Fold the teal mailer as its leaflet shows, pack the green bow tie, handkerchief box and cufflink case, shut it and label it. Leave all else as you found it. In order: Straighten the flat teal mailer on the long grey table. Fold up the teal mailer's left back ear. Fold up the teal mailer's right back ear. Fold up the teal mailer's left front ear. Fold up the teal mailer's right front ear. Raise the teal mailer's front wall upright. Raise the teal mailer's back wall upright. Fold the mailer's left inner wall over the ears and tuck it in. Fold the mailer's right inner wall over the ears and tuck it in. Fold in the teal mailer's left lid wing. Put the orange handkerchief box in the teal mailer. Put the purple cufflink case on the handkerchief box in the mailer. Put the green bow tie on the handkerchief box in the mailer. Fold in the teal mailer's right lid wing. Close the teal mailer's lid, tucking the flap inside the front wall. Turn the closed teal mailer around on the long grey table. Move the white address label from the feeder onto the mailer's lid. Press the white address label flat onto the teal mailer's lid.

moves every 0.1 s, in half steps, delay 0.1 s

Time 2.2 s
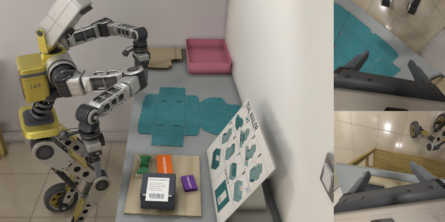C532 R436719511500600500461500592110e472663574 L471709673500600500461500592110e424665726

hold
R466482512506498519500
R415450531516496545500
R389422548521496563500
R389404556522500567500
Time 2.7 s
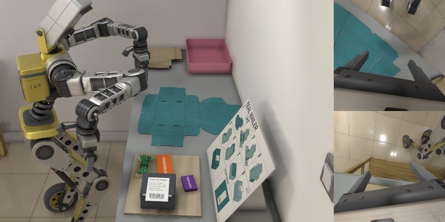C532 R425712515479598507461485591110e472665574 L471709673500600500461500592110e424665726

R408390561523504564500
R426380566522510560500
R446376570521514556500
R465372577520518553500
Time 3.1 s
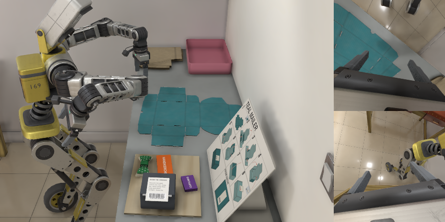C532 R408692527443580520475460588110e473671575 L471709673500600500461500592110e424665726

R483374584518520547500
R500378590515524544500
R518384595512526540500
R532394601510528535500 L500500500500500500460
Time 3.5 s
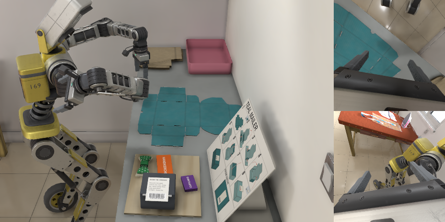C532 R404665544424553538504445584110e474675577 L471709673500600500461500592110e424665726

R546406607509530529500 L490502515500500500460
R558418610505532524500 L475506537500498500460
R567432614501532518500 L467508551500496500460
R574446616500532513500e501520518 L465508556500498500460
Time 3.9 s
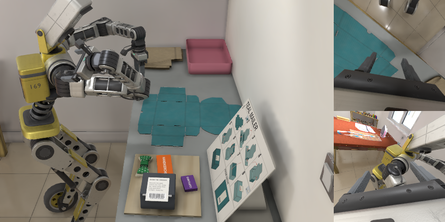C532 R414643569426533559536446576110e475677582 L468710678500600500460500592070e422666730

R581462618496532507500e498538492 L464508555500498500460
R585480619492530502460e492550465 L464510555500498500460
R589498617491528497460e488548453 L464510555501498502460
R591512615489526491460e488532453 L465508556501496502469
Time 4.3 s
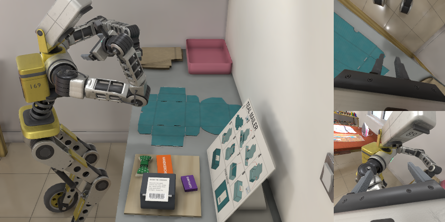C532 R432636594439533572554451568083e474684581 L460712690501600500459500591021e414668741

R589530611485524486460e491520463 L462510555
R588542607482520482460e491512471 L464508555500498500500
R587556602481516477471e489500464 L464506555500498500500
R585570596477510471500e489490457 L464508555
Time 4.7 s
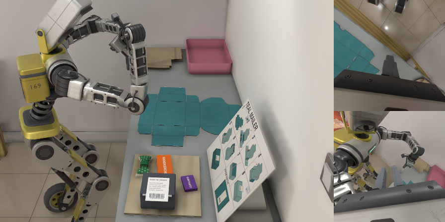C532 R450643618454548575559452566003e472689574 L453713701501600500457500590000e404670751

R582586586473504466500e491484461 L464510555501496502500
R579596577472498462500e493476471 L465510556
R575606563471490459500e495472475 L465510556500498500500
R575616549467482458500e497468484 L464510555500498500500
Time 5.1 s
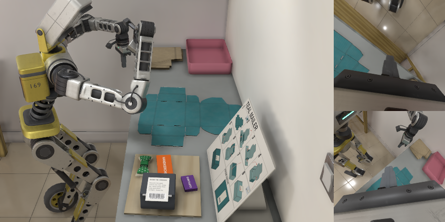C532 R467662635470571564547453575000e471686566 L445716713500600500455500589000e392671759

R574622532464472456500e500466492 L464506555500496500500
R572626516462464455500e501466496 L464508555
R570628496460458458500 L473508542
R570622477459452462500
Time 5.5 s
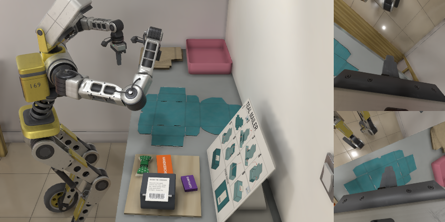C532 R481685641483590540520463591000e471679565 L438717724500600500453500588000e379673764

R570618456457448469500e499474496 L499500502e498500499
R570608440457444473500e496470487
R552574445468458482500
R524534474485480492500
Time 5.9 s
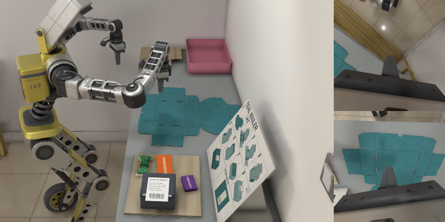C532 R497712631498600503473496596000e471676565 L436718726500600500453500588000e377673765

R505506494
hold
R500500500500500500500
R500500500
B500500499
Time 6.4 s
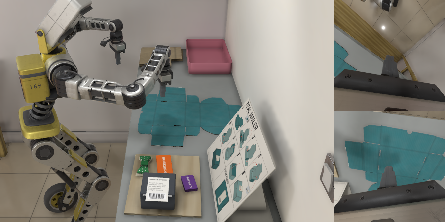C532 R498714630500600500469500595000e471677565 L437718726500600500453500588000e377673765

B500500491
B500500477
R499500498 B500500461
L501500497 B500500448
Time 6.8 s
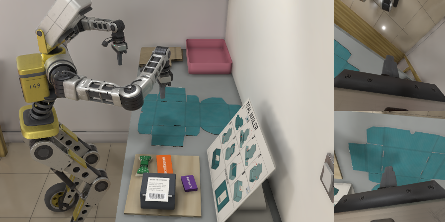C532 R498714624500600500473500596000e469677562 L440718723500600500457500590000e381673765

R501500497 B500500438
L502500499 B500500431
R499500498 B500500428
B500500429
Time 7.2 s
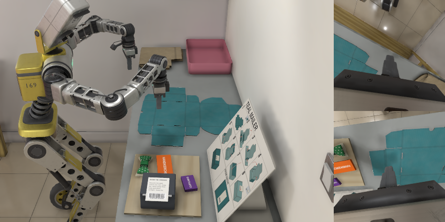C532 R493714599500600500492500600000e454677545 L456718707500600500475500597000e403673760

B500500433
B500500441
B500500453
R501500502 B500500467
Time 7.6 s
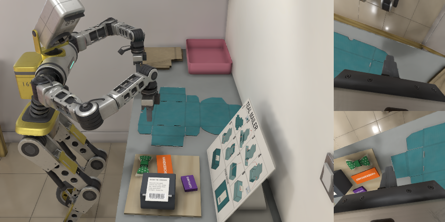C532 R483714576500600500511500599000e434677530 L467718689500600500494500600000e427673751

L499500501 B500500482
hold
R500500503 L500500503 B501500501
B502500503
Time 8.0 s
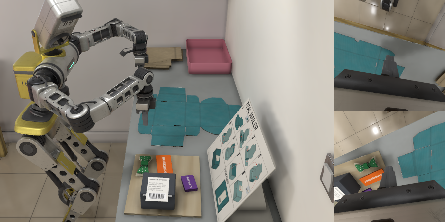C532 R480714571500600500516500599000e426677526 L469718685500600500499500600000e434673747

R501500501 B504500503
B505500503
L500500500 B506500504
B506500505
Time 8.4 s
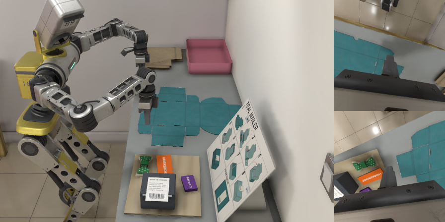C532 R483714572500600500515500599000e429677527 L471718686500600500498500600000e434673747

B507500506
B508500506
B509500507
B510500507
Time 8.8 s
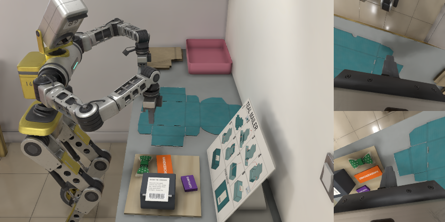C532 R487714574500600500513500599000e434677528 L473718687500600500496500600000e436673748

B510500508
B510500508
B511500508
B511500508
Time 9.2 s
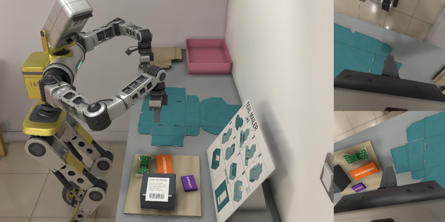C532 R493714577500600500510500599000e441677529 L476718690500600500493500600000e437673750

B511500508
B510500508
B510500508
B510500508
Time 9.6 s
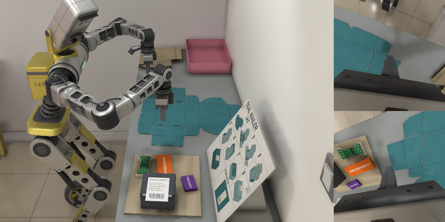C532 R499714579500600500508500600000e448677530 L479718692500600500491500600000e439673751

B510500507
B509500506
B508500506
B507500506
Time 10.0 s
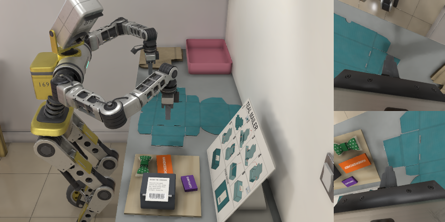C532 R504714582500600500506500600000e454677532 L482718694500600500489500599000e441673752

B506500505
B505500504
B504500503
hold
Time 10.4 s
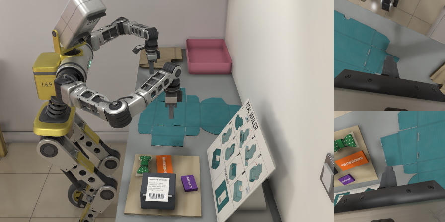C532 R507714583500600500505500600000e459677533 L484718695500600500488500599000e442673753

B501500501
hold
hold
hold
hold
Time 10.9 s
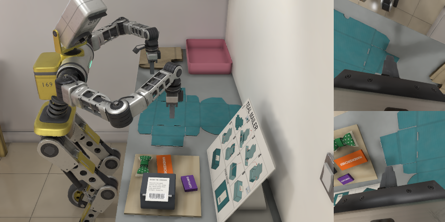C532 R508714584500600500504500600000e460677533 L484718696500600500487500599000e442673753

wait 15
E512501
E538503
E568505
E587506
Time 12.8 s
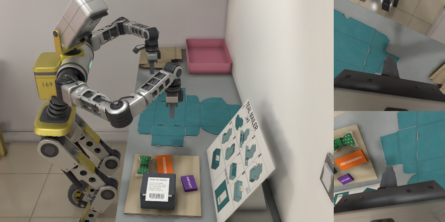C532 R508714584500600500504500600000e460677533 L484718696500600500487500599000e442673753

E586506
E563505
hold
hold
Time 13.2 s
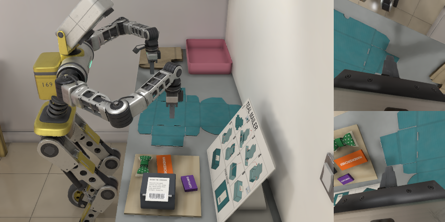C532 R508714584500600500504500600000e460677533 L484718696500600500487500599000e442673753

hold
hold
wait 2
R530536514 L505530503
R559572529 L510562508
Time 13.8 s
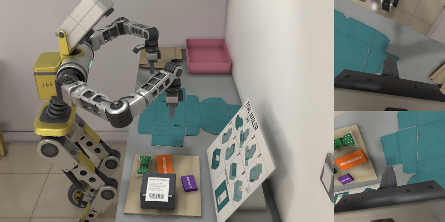C532 R508714584500600500504500600000e460677533 L484718696500600500487500599000e442673753

R571592536 L512578510
R567588535 L512574508
R555584527 L509572506
R541580520 L507570505
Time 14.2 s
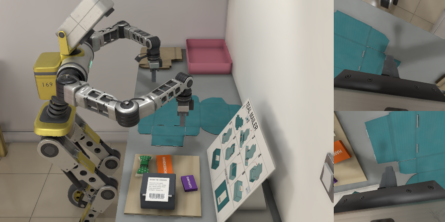C532 R520728590499600500504500600000e467683544 L486730697500600500487500599000e442679754

R522568510 L503562504
R509554502 L500552502
R502538500 L500538500
R500528500 L500524498
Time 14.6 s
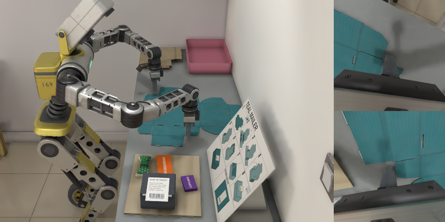C532 R527745593500600500504500600000e469689550 L487745698500600500487500599000e441684753

L500512500e504496497
hold
hold
hold
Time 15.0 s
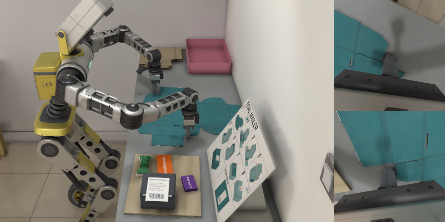C532 R527748593500600500504500600000e469690550 L487748698500600500487500599000e442684753

R493502508 L505502493
R488500513 L507500484
R489498506 L488498474
R492498493 L461498469
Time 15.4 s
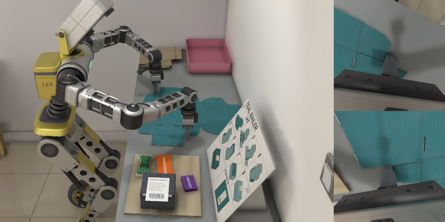C532 R525748595500600500504500600000e469690550 L488748696500600500487500599000e443684752

R494498489 L446498466
R498498490 L446498468
R506496489 L460496486
R511490485 L476490503
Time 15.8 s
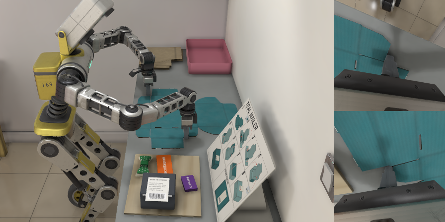C532 R525748592500600500504500600000e468690548 L477748689500600500487500599000e443685752

R510476490 L489476508
R505466497 L501466506
R502472508 L517474503
R503486522500498500500 L537488502500502500500
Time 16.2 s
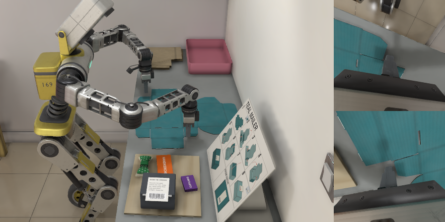C532 R526743591500600500504500600000e469688548 L476743691500600500487500599000e441683754

R505498562500494500500 L575498505500504500500
R506502599500492500500 L608500506500506500500e546496464
R508504615500492500500 L622504507500506500500e555496452
R506506609500492500500 L626504506500506500500e556498445
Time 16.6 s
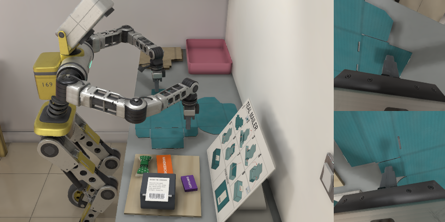C532 R527742606500600500500500600000e472688556 L494742692500600500490500600000e447683749

R504510577500494500500 L626504506500506500500
R502516540500496500500 L620502508500506498500
R501530514 L593506503502506498500
R501538506 L562512501
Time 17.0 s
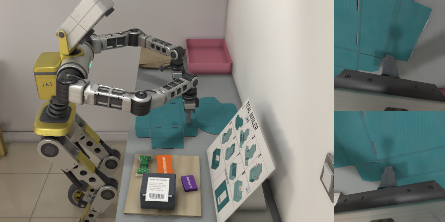C532 R528745620500600500496500600000e476688570 L519742693499600499494500600000e459683736

R500526502 L533524499
L514532499
L506528499
R498514500
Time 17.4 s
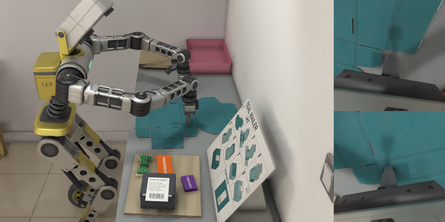C532 R528747620500600500496500600000e476690571 L525748693500600500496500600000e463685729

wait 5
L502502502
hold
L502502500
hold
hold
L505500493
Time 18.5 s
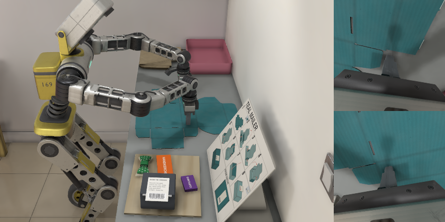C532 R528747620500600500496500600000e476690571 L525748693500600500496500600000e463686729

L509500486500502500500
L511500483
L509496486500502500500
L505478487
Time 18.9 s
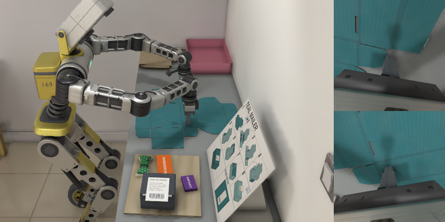C532 R528747620500600500496500600000e476690571 L527748690500600500497500600000e464686727

L503460485
L503454477e503472495
L502458469494500499500
L502466453482502500500
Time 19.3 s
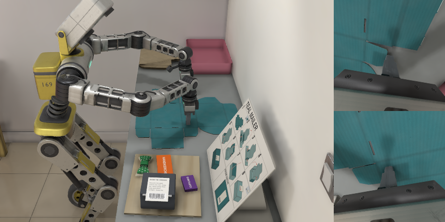C532 R528747620500600500497500600000e476690571 L527740688500600501497499600000e465683726

L503478436467502501500
R498514502 L502494420457502499500
L502512410457500499500
L503516426478500501500
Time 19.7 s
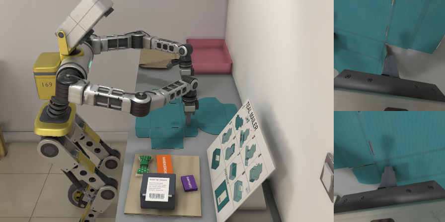C532 R528747620500600500496500600000e476690571 L527735675501597478498522597000e466683725

L503524436500500502500
L504536450513500501500
R500510500 L502544463514500499500
R502492489 L501546475512500500500
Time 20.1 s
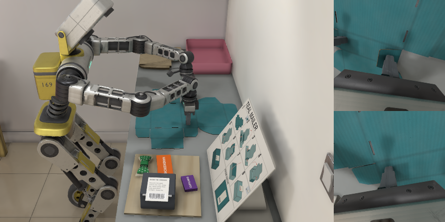C532 R528747620500600500496500600000e476690571 L528740663500597476498524597000e468686718

R504472473500502500500 L501544485508500500500e505508476
R506470442 L501526494
R504484413
R505498389
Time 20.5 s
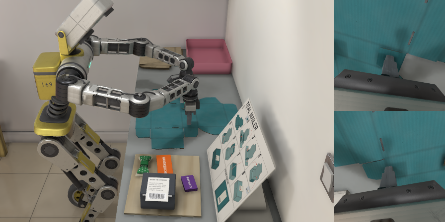C532 R529743614500600500497500600000e475688566 L528746660501598482497518598000e470687712

R504500383
R502506414
R501512457
R501524487
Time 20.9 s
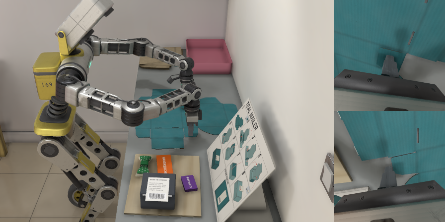C532 R529743591500600500497500600000e470687551 L528746660501598483497517598000e470687712

R502532498
R501524506
R501508514
R501500516
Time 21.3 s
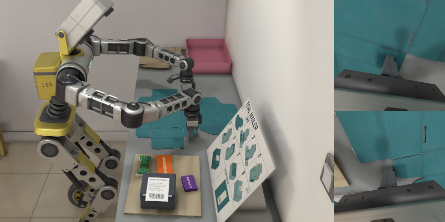C532 R529748591500600500497500600000e470690551 L528746660501598483497517598000e470687712

R501496516
R501480516
R500460520
R500452529
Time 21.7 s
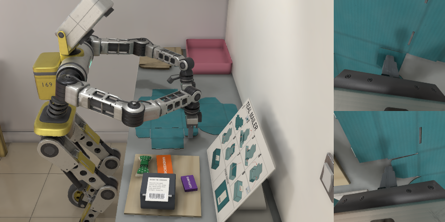C532 R529745593500600498498502600000e470689552 L528746660501599483497517598000e470687712

R500456537506498501500
R501468553520498500500
R500480567535498501500
R497496584545498501500
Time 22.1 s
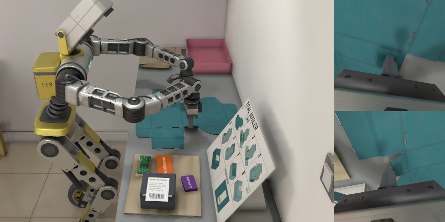C532 R529735599501600506498494600000e472685553 L528746660501599483497517599000e470687712

R498508586543500501500 L499516496
R499512572523500501500
R500522561498500500500
R500536551486500501500
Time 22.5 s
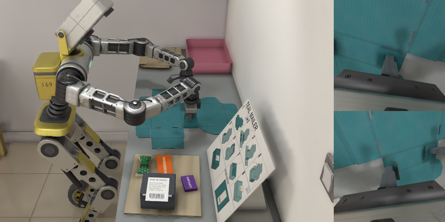C532 R529736614499596528497472596000e472689555 L528746660501599483497517598000e470687712

R502544538486500501500 L498510500
R501546524490500500500 L499480515502500502500
R500536512492500500500 L498446537504500501500
R500488488494500499500 L499434562508500498500
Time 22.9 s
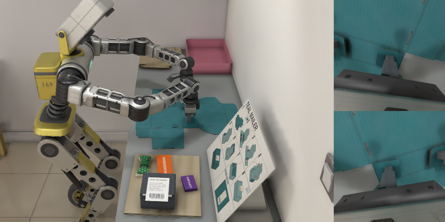C532 R529746623499598519497481598000e474691565 L528743662500599484497516599000e470687713

R500446463496500499500 L495450573512500500500
R503436438492500500500 L489476555511500502500
R499452429488500500500 L476490532508500500500
R492476444488500500500 L437504521508500500500e475492554
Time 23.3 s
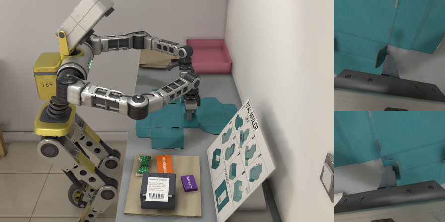C532 R529736614500599513497487599000e474687561 L526734674500600491497509600000e468681721

R483492467492500500500 L397510524510500500500e461494576
R444504485492500500500 L378518532509500502500e450504582
R400510492490500500500 L376522540506500501500e443506579
R373518508490500500500 L372526545e433506579
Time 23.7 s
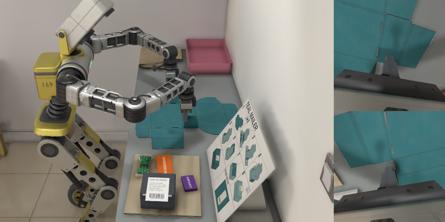C532 R521735607500600506497494600000e472685554 L505737680501600497497503600000e460681735

R363522529 L367526550502500502500
R362526543496500501500 L383526545503500504500
R361528547496500503500 L411524533
R384528541 L445530520
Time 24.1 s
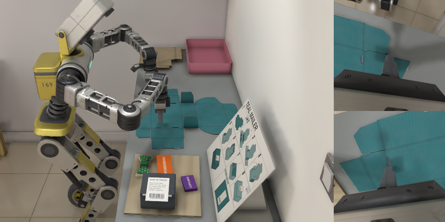C532 R492739614501600501497499600000e467688545 L479742690501600499497501600000e445682751

R416524530498500502500 L475538507
R450532516 L492532500
R479542508 L498516498
R495536503
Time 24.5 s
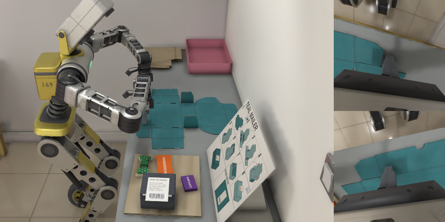C532 R477744619500600500497500600000e467693547 L474748691500600499497501600000e440685755

R498518502500500500500
hold
hold
L503500493
